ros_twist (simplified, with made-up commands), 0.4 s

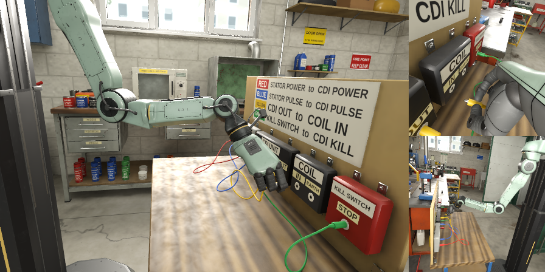R 656 -288 97, 42 7 -91, 4 -100 -5, 0, tips 23 41 128, 26 66 131, 8 54 76, -13 52 67. Base. Camera 337 -809 395, 21 94 -26, 98 -20 4

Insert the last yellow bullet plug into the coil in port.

twist: {linear: {x: 0.019, y: -0.028, z: -0.004}, angular: {x: 0.00, y: -0.01, z: -0.19}}
gripper: {position: 0.000}
thumb: {thumb_x: -0.001, thumb_y: -0.005, thumb_z: 0.003}
index: {index_x: -0.002, index_y: 0.005, index_z: 0.003}
middle: {middle_x: 0.000, middle_y: 0.000, middle_z: 0.000}
ring: {ring_x: 0.000, ring_y: 0.000, ring_z: 0.000}
cmd_vel: {linear: {x: 0.000, y: 0.000}, angular: {z: 0.000}}
